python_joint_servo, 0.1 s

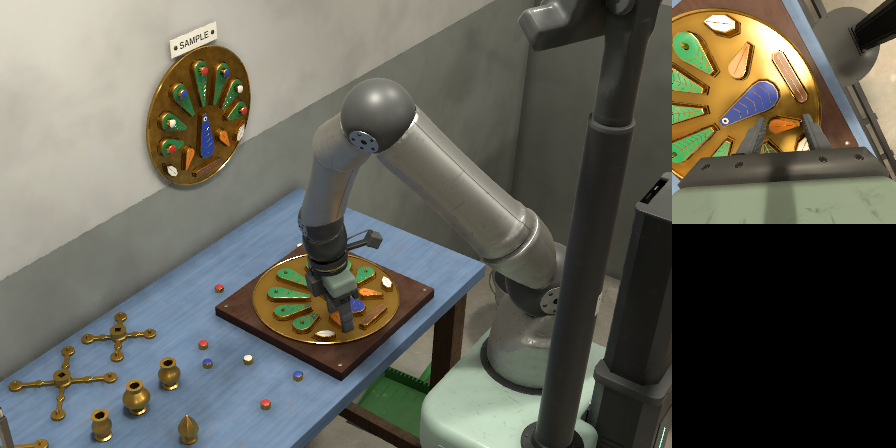R joints -45 38 -43 129 35 32 94, 405 24 43, -8 -14 -99, -88 47 0, 52. Torso joints 486. Camera -382 1093 1124, 50 -67 -55, -80 -60 0
arm.servo_j([-0.784, 0.672, -0.745, 2.250, 0.608, 0.554, 1.647])
arm.gripper.move(0.052)
torso.move(0.486)

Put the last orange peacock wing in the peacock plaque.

arm.servo_j([-0.783, 0.673, -0.744, 2.249, 0.609, 0.554, 1.647])
arm.gripper.move(0.059)
